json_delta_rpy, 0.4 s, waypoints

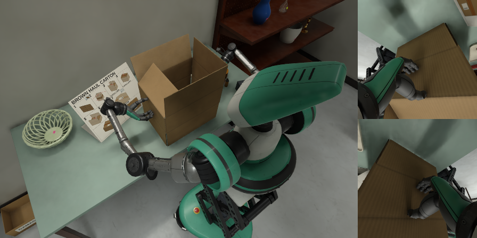R 537 -230 235, 2 100 0, -32 0 -95, 67, tips 16 6 125, 21 89 125, 4 88 125, -13 88 122, -27 88 110. L 537 185 233, 0 -100 0, 32 0 95, 67, tips 14 -6 124, 21 -88 125, 4 -88 124, -13 -90 121, -27 -91 109. Base. Camera -162 478 1104, 49 -35 -80, -58 -82 1

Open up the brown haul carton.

{"right": {"position": {"x": 0.5, "y": 13.0, "z": -10.3}, "rotation": {"roll": 0.2, "pitch": 1.1, "yaw": 1.0}, "grip": 0.55, "thumb": {"thumb_x": -1.0, "thumb_y": 2.3, "thumb_z": -0.3}, "index": {"index_x": 0.1, "index_y": -3.6, "index_z": 0.9}, "middle": {"middle_x": 0.1, "middle_y": -0.7, "middle_z": 0.8}, "ring": {"ring_x": 0.0, "ring_y": 0.6, "ring_z": 0.0}, "little": {"little_x": -0.4, "little_y": 2.4, "little_z": -0.6}}, "left": {"position": {"x": -0.6, "y": -11.7, "z": -10.3}, "rotation": {"roll": -0.2, "pitch": 1.4, "yaw": 0.0}, "thumb": {"thumb_x": 0.6, "thumb_y": -0.2, "thumb_z": -0.2}, "index": {"index_x": -0.1, "index_y": 0.0, "index_z": 0.1}, "middle": {"middle_x": 0.3, "middle_y": 0.8, "middle_z": 1.5}, "ring": {"ring_x": 0.0, "ring_y": 0.2, "ring_z": 0.0}, "little": {"little_x": 0.0, "little_y": 0.0, "little_z": 0.1}}, "base": {"forward": 0.1, "left": 0.1, "turn_left": 0.0}}
